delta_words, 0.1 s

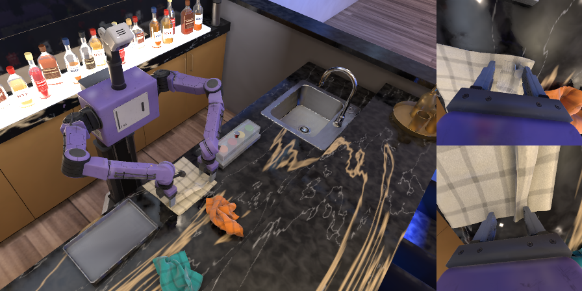R -138 1231 781, 0 100 0, 75 0 -66, 58. L 42 1230 929, 0 100 0, 75 0 -66, 58. Base. Camera 1261, 6 73 68, 100 -8 0

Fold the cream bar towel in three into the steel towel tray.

R left 2 up 3 away 2 tipaway 0 L left 2 up 3 away 2 tipaway 0 B500500500
